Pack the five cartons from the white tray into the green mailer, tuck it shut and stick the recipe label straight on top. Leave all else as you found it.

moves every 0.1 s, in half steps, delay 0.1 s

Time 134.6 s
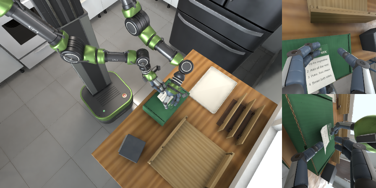C565 R534716357564550441537413466028t500477644i512522647m488522647e421655380 L547720336497587451423467445044t500531645i512469646m488470647e497653424

Lm500483502
hold
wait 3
R501500498
hold
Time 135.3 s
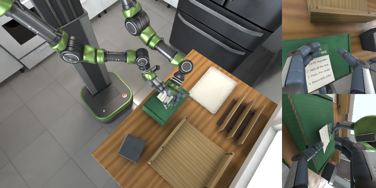C565 R534716357564550441537413466028t500477645i512522647m488522647e420655380 L547720336497587451423467445045t500531645i512469646m488469647e497653424

hold
hold
hold
hold
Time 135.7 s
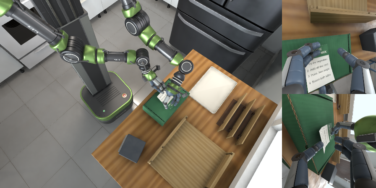C565 R534716357564550441537413466028t500477645i512522647m488522647e420655380 L547720336497587451423467445045t500531645i512469646m488469647e497653424

R480500515500486500500
R459500535500470500500
R434504554500454500500
R423510563500446500500
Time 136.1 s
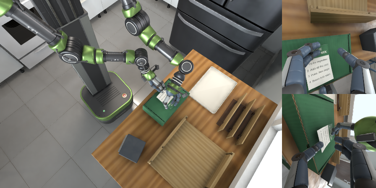C565 R532716359567550445539413468028t500477645i512522647m488522647e417657380 L547720336497587451423467445044t500531645i512469646m488470647e497653424

R430536556500450500500
R449566543500460500500
R474594524 Lm500483502
R493606507
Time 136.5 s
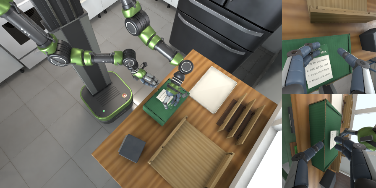C565 R522722369579550465546414480028t500477645i512522647m488522647e401662380 L547720335497587451423467445045t500531645i512469646m488469647e498653424

R509590494500494500500
R515564486
R515534486
hold
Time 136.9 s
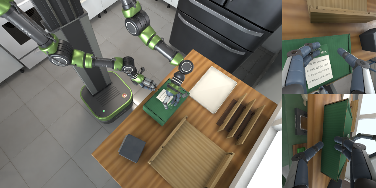C565 R523735368581550468547413482028t500477645i512522647m488522647e406661380 L547720335497587451423467445045t500531645i512469646m488469646e498653424

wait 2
R500500500
hold
L495510504m500484502
L487508513
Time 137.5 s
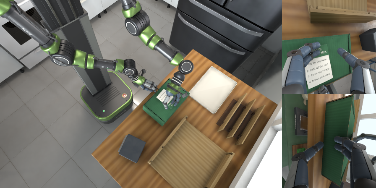C565 R523737367580550468547414482028t500477645i512522647m488522647e407660380 L547720335497587451423467445045t500531645i512469646m488469646e498653424

L474506524
L458506539
L442508553m500485502
L433510559m500487502
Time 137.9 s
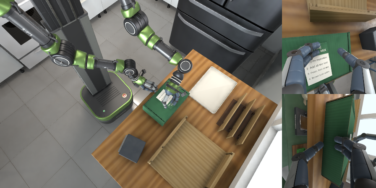C565 R524737367580550468547414482028t500477645i512522647m488522647e407660380 L544720338498587451423467446046t500531645i512469646m488466647e492657429

L429512561m500489502
L430514559m500491501
L439514553503498502500m500493501
L460510541511498495500m500495501
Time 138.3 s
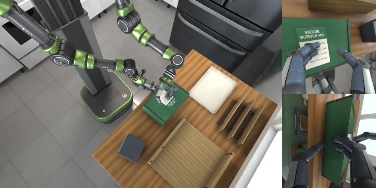C565 R523737367580550468547414482028t500477645i512522647m488522647e407660380 L536720346498587451423468446048t500531645i512469646m488463648e484660435

L482508529521498488500m500496501
L504502519530500477500m500497501
L517496514539500468500m500497501
L531490504541500465500
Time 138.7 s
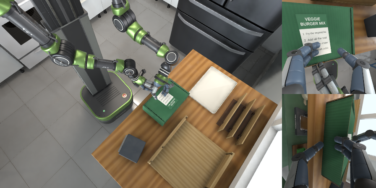C565 R523737367580550468547414482028t500477645i512522647m488522647e407660380 L532721351503591458421477443047t500531645i512469646m488465648e478662439

L546486490537500467500m500503499
L561486467527498475500m500506498
L573490446m500507498
L581496432
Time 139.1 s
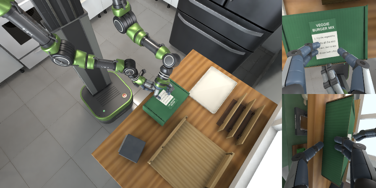C565 R524737367580550468547414482028t500477645i512522647m488522647e407660380 L539720351519595476419502441047t500531645i512469646m488465648e481661435

L579504431
L561518447
L537528467
L513526487
